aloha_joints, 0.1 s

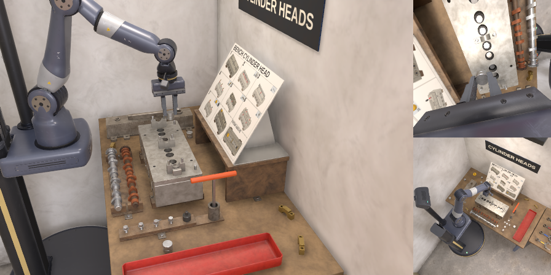R joints 17 27 88 0 65 72, 476 -123 199, 0 1 -100, -100 -1 0, 26. Torso joints 545. Base. Camera 290 -1362 793, 22 84 -49, 97 -26 -1
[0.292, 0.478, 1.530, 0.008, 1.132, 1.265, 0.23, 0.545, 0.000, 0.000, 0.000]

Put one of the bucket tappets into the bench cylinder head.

[0.411, 0.503, 1.494, 0.002, 1.142, 1.149, 0.16, 0.545, 0.000, 0.000, 0.000]
